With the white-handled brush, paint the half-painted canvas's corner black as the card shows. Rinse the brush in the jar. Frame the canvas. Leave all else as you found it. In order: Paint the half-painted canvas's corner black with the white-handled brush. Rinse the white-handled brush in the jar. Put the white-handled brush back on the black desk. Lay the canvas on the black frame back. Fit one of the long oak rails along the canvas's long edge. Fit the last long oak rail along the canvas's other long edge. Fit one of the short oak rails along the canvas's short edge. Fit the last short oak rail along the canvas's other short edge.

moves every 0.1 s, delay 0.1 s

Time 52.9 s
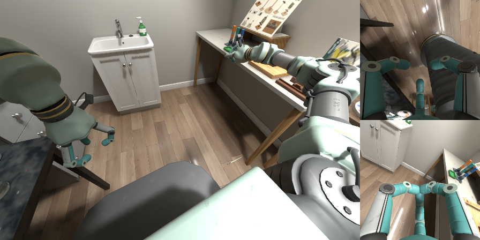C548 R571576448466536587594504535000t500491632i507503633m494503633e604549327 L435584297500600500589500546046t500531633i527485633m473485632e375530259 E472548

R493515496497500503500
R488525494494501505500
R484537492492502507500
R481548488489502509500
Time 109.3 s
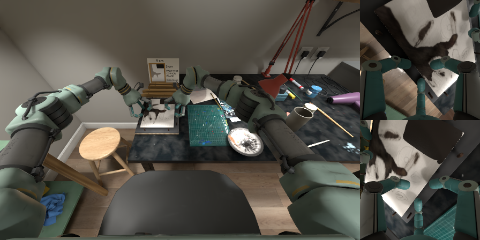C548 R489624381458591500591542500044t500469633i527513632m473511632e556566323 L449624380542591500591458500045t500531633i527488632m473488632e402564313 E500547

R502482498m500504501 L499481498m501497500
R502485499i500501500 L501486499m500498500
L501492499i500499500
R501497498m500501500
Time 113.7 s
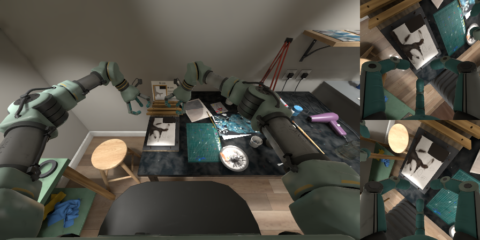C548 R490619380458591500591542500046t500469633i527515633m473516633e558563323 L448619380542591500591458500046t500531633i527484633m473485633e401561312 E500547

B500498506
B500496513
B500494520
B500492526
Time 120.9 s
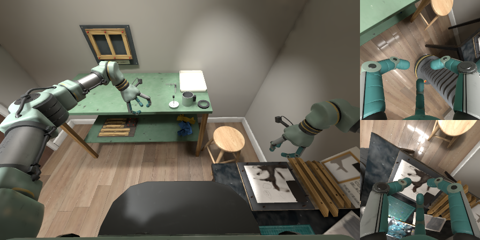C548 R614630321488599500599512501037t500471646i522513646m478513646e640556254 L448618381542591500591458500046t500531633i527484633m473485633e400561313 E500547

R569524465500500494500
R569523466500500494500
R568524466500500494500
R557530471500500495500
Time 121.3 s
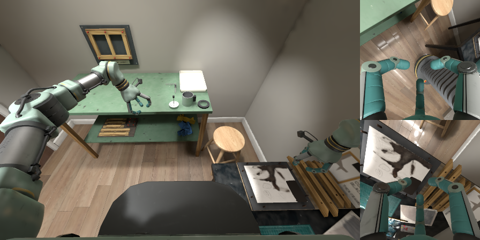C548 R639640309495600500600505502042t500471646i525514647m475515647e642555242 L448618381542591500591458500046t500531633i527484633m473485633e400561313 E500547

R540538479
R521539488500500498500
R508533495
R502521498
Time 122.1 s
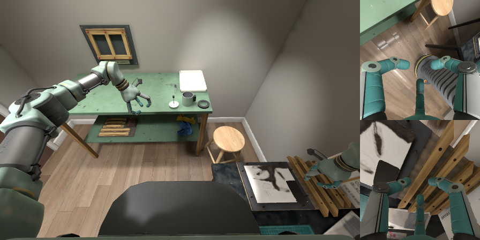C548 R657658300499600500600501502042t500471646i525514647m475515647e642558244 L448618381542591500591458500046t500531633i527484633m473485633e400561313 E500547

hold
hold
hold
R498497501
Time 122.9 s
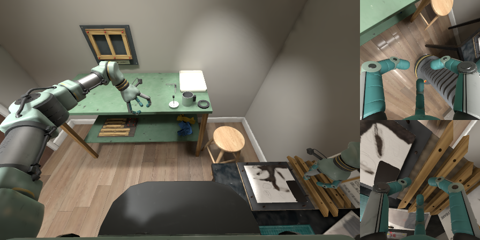C548 R656658301500600500600500502042t500471646i525514647m475515647e642558244 L448618381542591500591458500046t500531633i527484633m473485633e400561313 E500547

R503514496
R503519495500501499500
R502517498
R499514498
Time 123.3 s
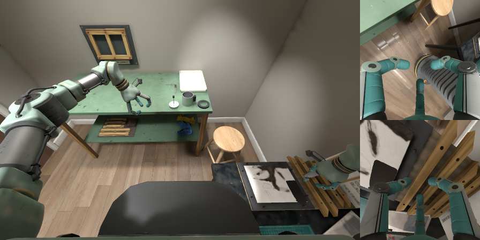C548 R657662300500600500600500502042t500471646i525514647m475515647e642560246 L448618381542591500591458500046t500531633i527484633m473485633e400561313 E500547

R498511499
R497506499
hold
hold
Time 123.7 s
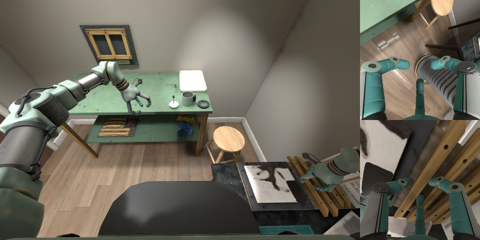C548 R657667300500600500600500501042t500471646i525514647m475515647e641562248 L448618381542591500591458500046t500531633i527484633m473485633e400561313 E500547

hold
Rt500505500i495497500m504497500
hold
Rt500505500i499500499m504497500
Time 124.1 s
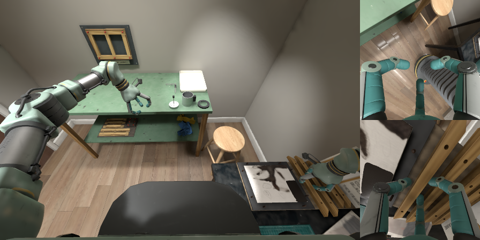C548 R657667300500600500600500501040t500472646i524514647m476515647e641562248 L448618381542591500591458500046t500531633i527484633m473485633e400561313 E500547

Rt500505500m505497500
Rt500505500m505497500
Rt500499500m505497499
Rm506496499
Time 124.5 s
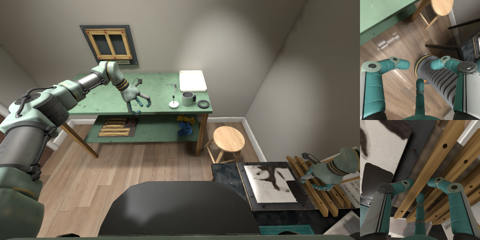C548 R657667300500600500600500501032t500477647i523514646m480512647e641562248 L448618381542591500591458500046t500531633i527484633m473485633e400561313 E500547

Rm505495499
Rm505496500
Rm505496500
Ri501500500m505495499
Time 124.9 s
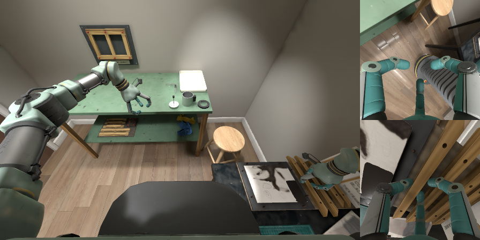C548 R657667300500600500600500501031t500475647i523514646m485510647e641562248 L448618381542591500591458500046t500531633i527484633m473485633e400561313 E500547

Rm506495499
Rt500502499i500499500m503497498
Rt500506498i495497499m506495496
Rt500508497i493496498m507494495
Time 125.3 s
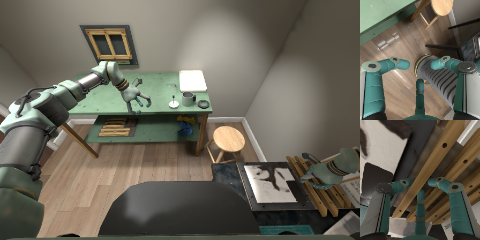C548 R657667300500600500600500501029t500474647i524514646m488509648e641562248 L448618381542591500591458500046t500531633i527484633m473485633e400561313 E500547

Rm506494496
R499493499m504493497
R499484499m503492497
R493475502500507500500i500499500
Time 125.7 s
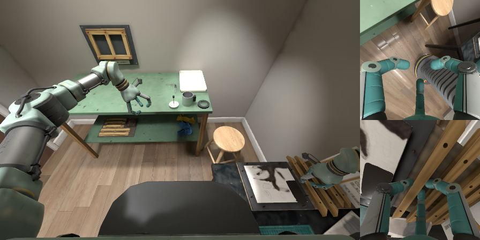C548 R657667300500600500600500501023t500476646i518511645m491509646e641562248 L448618381542591500591458500046t500531633i527484633m473485633e400561313 E500547

R482470506500519500500
R470472512500531500500
R462480516500540500500
R458489519500545500500
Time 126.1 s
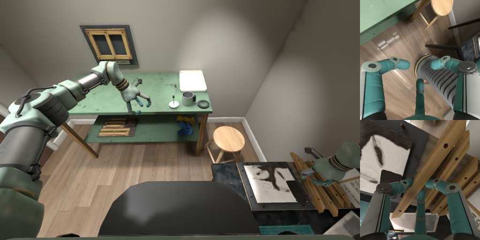C548 R652658302500600500598500482023t500475646i518511645m490509646e642559245 L448618381542591500591458500046t500531633i527484633m473485633e400561313 E500547

R456495519500548500500m502491498
R456497519500549500500e497503521
R456498518500549500500
R456498520501549500500
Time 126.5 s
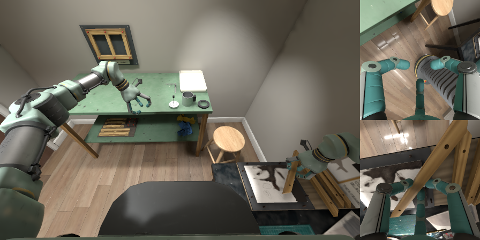C548 R637656309500600499573499432023t500475646i518511645m489508647e641560249 L448618381542591500591458500046t500531633i527484633m473485633e400561313 E500547

R456499519500549500500
R460500517500544500500
R467500514500536500500i501498500m503492497
R478500508500525500500
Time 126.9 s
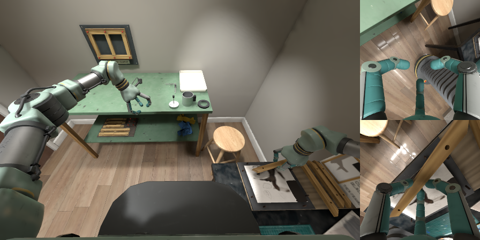C548 R622656316500600500524500403023t500475646i518511645m489508647e639561257 L448618381542591500591458500046t500531633i527484633m473485633e400561313 E500547

R488499504
hold
hold
R499498499501500500500
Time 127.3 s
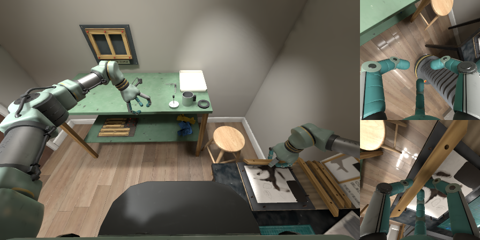C548 R617656318500600500502500400023t500475647i518510645m489508647e638563260 L448618380542591500591458500046t500531633i527484633m473485633e400561313 E500547

hold
hold
hold
R495501503499498500500
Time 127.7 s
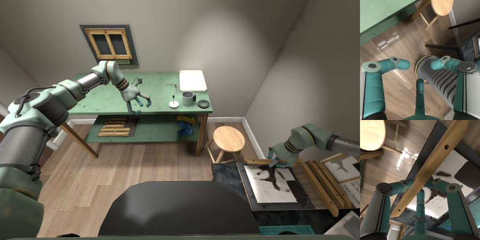C548 R617656319500600500502500400023t500475647i518510645m489508647e638563260 L448618381542591500591458500046t500531633i527484633m473485633e400561313 E500547

R491504507499497501500i501497499
R491507508499497501500
R493508506499498500500
R496507502
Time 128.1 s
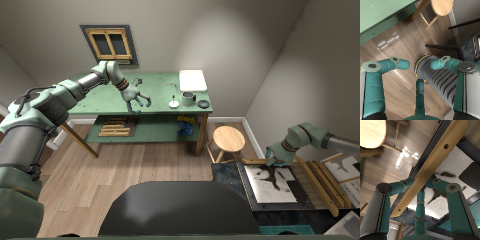C548 R615658321499600499505499400023t500475647i519510644m490508647e637564263 L448618381542591500591458500046t500531633i527484633m473485633e400561313 E500547

R498506500
R500506499
R499507499
R499507499
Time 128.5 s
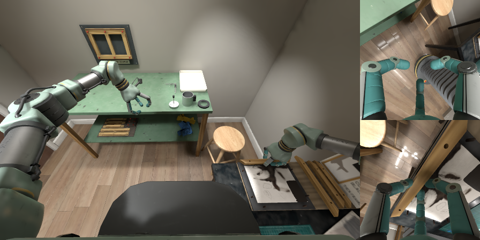C548 R614661321500600498505498400023t500475647i519510644m490508647e636566265 L448618380542591500591458500046t500531633i527484633m473485633e400561313 E500547

R499506499
R499503499
hold
R499499499
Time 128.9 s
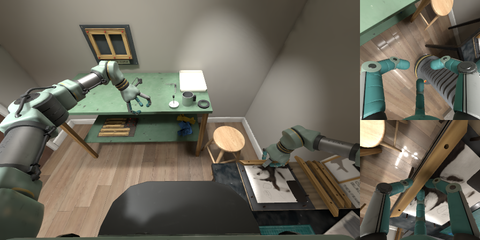C548 R614664321500600498505498400023t500475647i519510644m490508647e636567266 L448618380542591500591458500046t500531633i527484633m473485633e400561313 E500547

hold
hold
Rt500504499i500499500m501496499
R499496499t500499500i500500501m501500500
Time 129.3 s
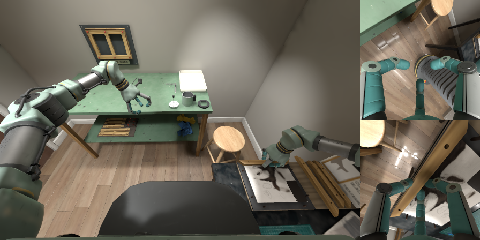C548 R614664321500600498505498400023t500475647i519510644m490508647e636567266 L448618380542591500591458500046t500531633i527484633m473485633e400561313 E500547

R499490499t500499500i501501500m499501500
R501483498500498500500t500498500i503501500m497501500
R510477495500491500500t500497500i504502500m496501500
R523475490500481500500t500496500i505503501m490505500
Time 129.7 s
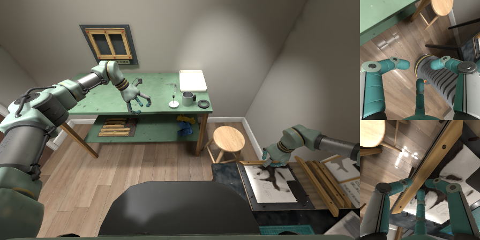C548 R614662321500600498506498400026t500473647i520511645m489509647e636566265 L448618380542591500591458500046t500531633i527484633m473485633e400561313 E500547

R539482484500469500500t500499500m488506500
R551491480500459500500
R558499477500453500500i501501501m494502500
R560501477500451500500i501501501
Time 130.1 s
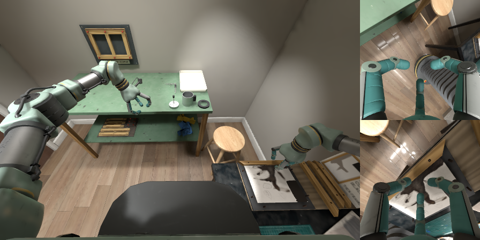C548 R626656317500600498538498407039t500470647i524513645m478514647e639562257 L448618380542591500591458500046t500531633i527484633m473485633e400561313 E500547

R560501477500451500500
R559500477501451500500
R558500477501451500500
R557501477501452500500
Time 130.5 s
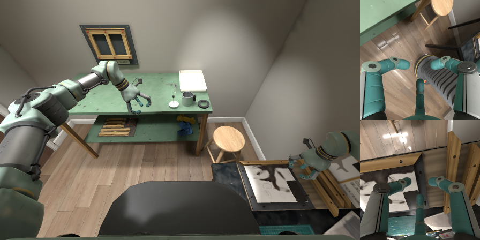C548 R647657309500600499583499444042t500471647i525514646m475515647e641560250 L448618381542591500591458500046t500531633i527484633m473485633e400561313 E500547

R549500481501459500500
R538500484500467500500
R522499491500480500500
R509499496500490500500
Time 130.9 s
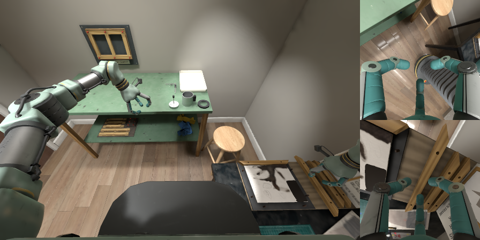C548 R666657302500600500600500493042t500471647i525514646m475515647e641560248 L448618381542591500591458500046t500531633i527484633m473485633e400561313 E500547

R501498499
hold
hold
R499506496
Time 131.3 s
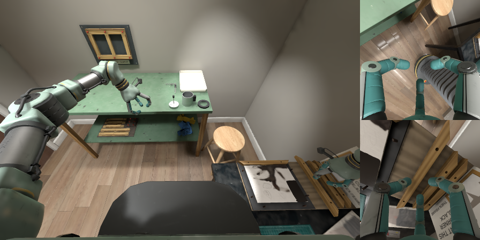C548 R668657301500600500600500501042t500471647i525514646m475515647e641560248 L448618381542591500591458500046t500531633i527484633m473485633e400561313 E500547

R500514494
R499519494
R499518496
R499515497
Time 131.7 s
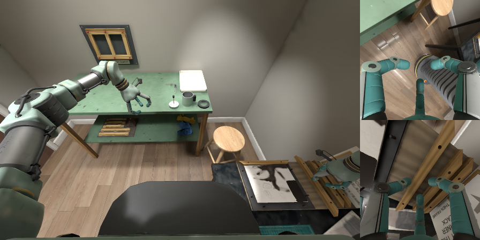C548 R669662300500600500600500501042t500471647i525514646m475515647e641562249 L448618381542591500591458500046t500531633i527484633m473485633e400561313 E500547

R499511498
R498506499
hold
R499499499
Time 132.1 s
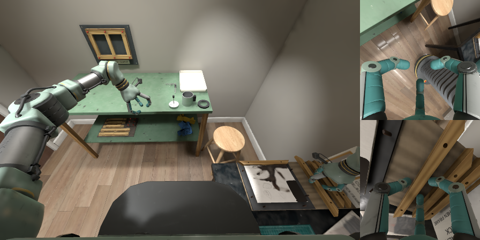C548 R668667300500600500600500501042t500471647i525514646m475515647e640564251 L448618381542591500591458500046t500531633i527484633m473485633e400561313 E500547

hold
hold
Rt500506500i496498501m505497500
hold
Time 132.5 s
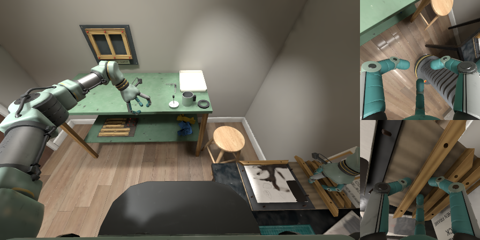C548 R668667300500600500600500501042t500471647i525514646m475515647e640564251 L448618381542591500591458500046t500531633i527484633m473485633e400561313 E500547

Rt500506500i495498500m505497500
Rt500506500i494497500m505497500
Rt500501499i494497499m505497499
Rt500500499i495496499m500499499
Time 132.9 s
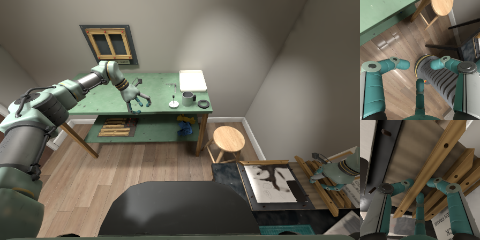C548 R668667300500600500600500501031t500477648i520512647m480512647e640564251 L448618381542591500591458500046t500531633i527484633m473485633e400561313 E500547

Ri494496499
Ri495496500
Rt500505498i497497498m505497498
Rt500508497i495495496m509495497
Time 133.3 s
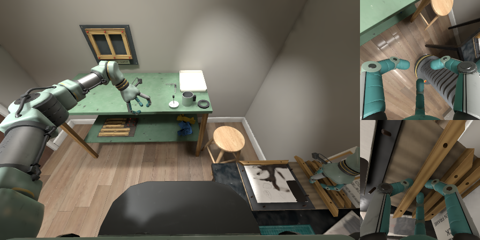C548 R668667300500600500600500501028t500475647i515510647m481511646e640564251 L448618381542591500591458500046t500531633i527484633m473485633e400561313 E500547

R499493499m508495497
R499484499m503496498
R491475496500494500500i498495499m500496500
R476469491500482500500i499495499
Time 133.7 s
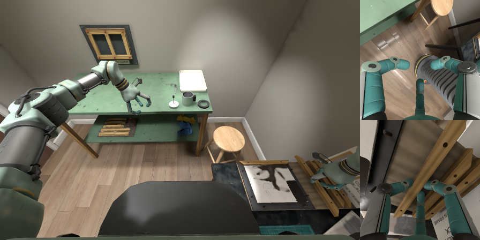C548 R668665300500600500600500501022t500476647i513510645m486510645e640563250 L448618381542591500591458500046t500531633i527484633m473485633e400561313 E500547

R459472485500469500500
R446480480500460500500
R439489478500455500500i496496498m504496498
R436494477500452500500
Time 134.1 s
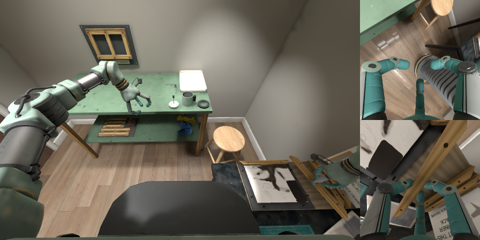C548 R657656296500600500595500532023t500476647i513510646m486510646e642556239 L448618381542591500591458500046t500531633i527484633m473485633e400561313 E500547

R436497477500451501500
R436498477500451501500
R436499477500452501500
R436500477500452501500
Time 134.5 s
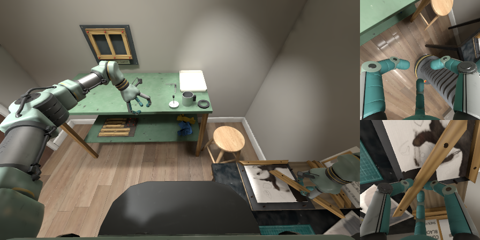C548 R634655288501600500560500580021t500476647i512510646m487510646e643553232 L448618381542591500591458500046t500531633i527484633m473485633e400561314 E500547

R442500479500456501500i498495498m502496498
R452500482500464500500
R468500488500476500500
R483499493
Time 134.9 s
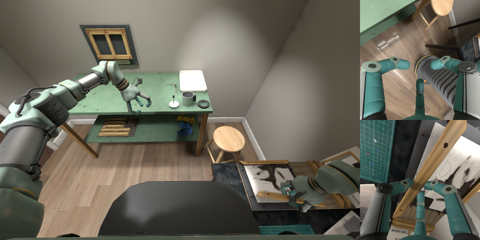C548 R614656281500600501510499600021t500476647i512510645m487510645e643553233 L448618381542591500591458500046t500531633i527484633m473485633e401561314 E500547

R494499497499496501500
hold
hold
hold
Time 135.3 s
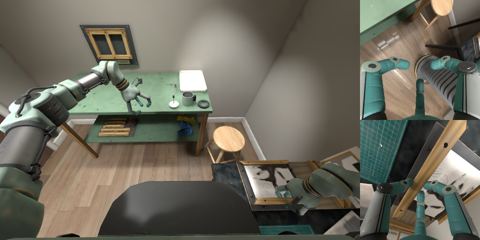C548 R610656279500600500499500600021t500476647i512510645m487510645e643554234 L448618381542591500591458500046t500531633i527484633m473485633e400561314 E500547

R504501494500500499500
R509505489499500498500
R511508488
R508509491i499494498m501495499
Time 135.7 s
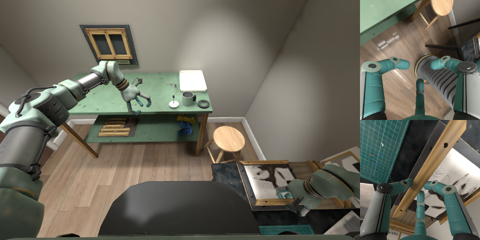C548 R611657278500600499499501600021t500476647i512510645m487510645e643554233 L448618381542591500591458500046t500531633i527484633m473485633e400561314 E500547

R504508495500500499500
R501507497
R499506499
R499507499
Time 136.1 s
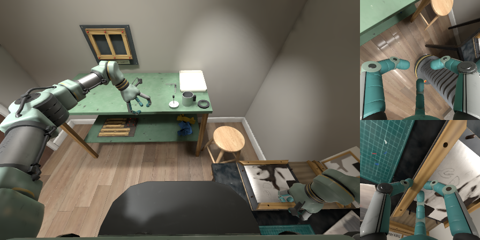C548 R614661276501600499499501600021t500476647i512509645m487510645e643554234 L448618381542591500591458500046t500531633i527484633m473485633e400561314 E500547

R499507499
R499507499
hold
R499501499
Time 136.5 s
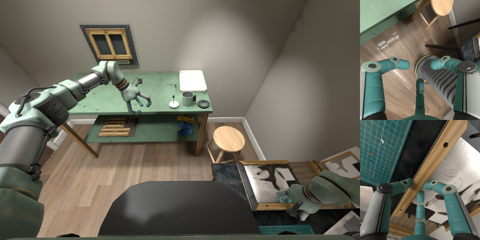C548 R614664276502600499499501600021t500476647i512509645m487509645e643555235 L448618381542591500591458500046t500531633i527484633m473485633e400561314 E500547

hold
hold
hold
Rt500506498i500496499m500497499
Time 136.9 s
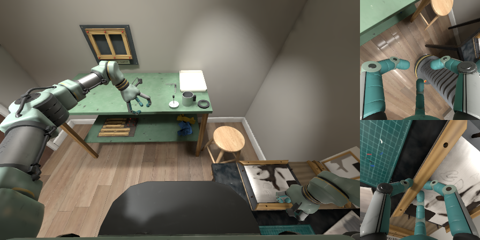C548 R614664276502600499499501600021t500476647i512509645m487509645e643556236 L448618381542591500591458500046t500531633i527484633m473485633e400561314 E500547

R499496499t500502500i500499500m500499500
R499490499t500499500i501500500m499500500
R502483500500502500500t500498500i502501500m498501500
R514477505500510500500t500497499i503501500m497502500
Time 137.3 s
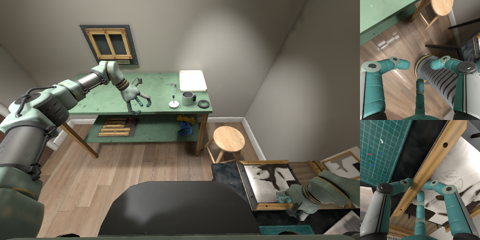C548 R614663276502600499499501600023t500474647i513510645m486510646e643555235 L448618381542591500591458500046t500531633i527484633m473485633e400561314 E500547

R530475511500521500500t500496499i505503500m495503500
R550482519500533500500i509504501m492504501
R564492524500543500500t500499500i509503501m492503501
R572499527500548500500
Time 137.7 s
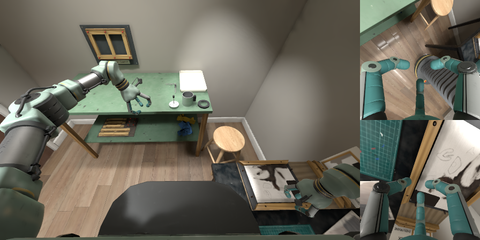C548 R623656279501600498520501598033t500470646i518512646m481513646e643551231 L448618381542591500591458500046t500531633i527484633m473485633e401561314 E500547

R574501528500549499500t500501500
R574500528501549499500i502501500
R573500528501549499500m499500500
R571500527501548499500
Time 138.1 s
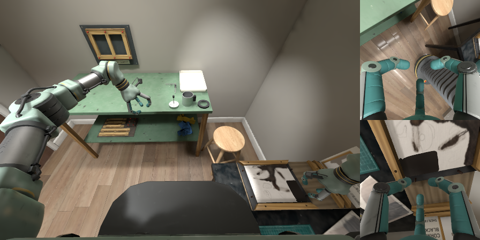C548 R649657289500600497572502569041t500471647i524514646m476514646e643554235 L448618381542591500591458500046t500531633i527484633m473485633e400561314 E500547

R567500525501545499500
R558500521502539498500
R548499517502532498500
R531499510501522498500e492516532
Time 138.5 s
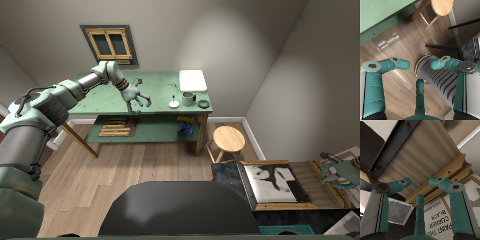C548 R673657299499600499598501520042t500471646i525515646m475514646e641562248 L448618381542591500591458500046t500531633i527484633m473485633e400561313 E500547

R515498504
hold
R500498499
hold
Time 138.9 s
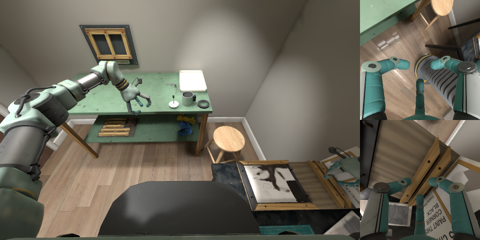C548 R681657301500600500600500501042t500471646i525515646m475514646e639565254 L448618381542591500591458500046t500531633i527484633m473485633e400561313 E500547

hold
R497506496
R495514494
R495518493
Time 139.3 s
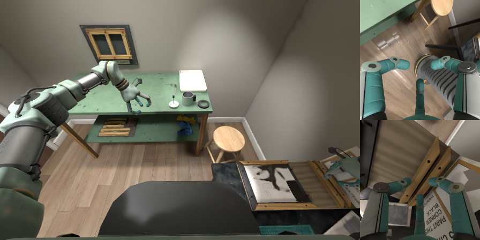C548 R681658301500600500600500501042t500471646i525515646m475514646e639565255 L448618381542591500591458500046t500531633i527484633m473485633e400561313 E500547

R496516496
R498509497
R497503499
R496499499
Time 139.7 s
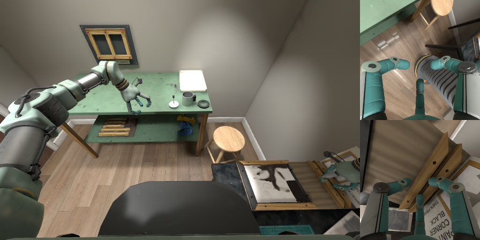C548 R680664300500600500600500501042t500471646i525514646m475514646e639568256 L448618381542591500591458500046t500531633i527484633m473485633e400561313 E500547

R494498499
R492498499
R491498499
R495500499
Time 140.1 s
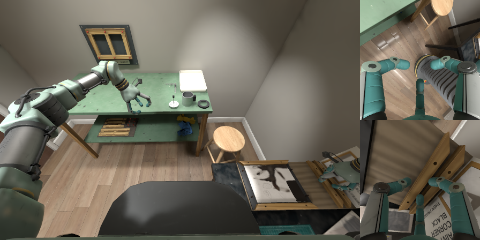C548 R679665300500600500600500502042t500471646i525515646m475515646e639568255 L448618381542591500591458500046t500531633i527484633m473485633e400561313 E500547

R500502499
R502504499
R501505499
hold
